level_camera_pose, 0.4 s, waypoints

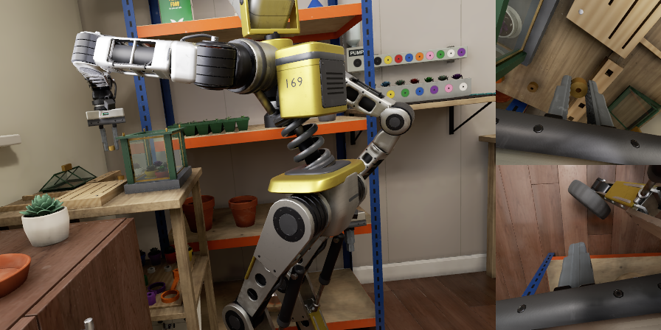R 302 505 1084, 0 99 -14, -98 -3 -20, 0. L -456 76 1086, 0 100 0, -94 0 -35, 21. Base. Camera 1033, -2 17 99, 99 10 0
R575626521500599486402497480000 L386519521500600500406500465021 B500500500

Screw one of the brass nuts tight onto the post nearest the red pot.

R576626521500599486402497480000 L386503511500600500420500439011
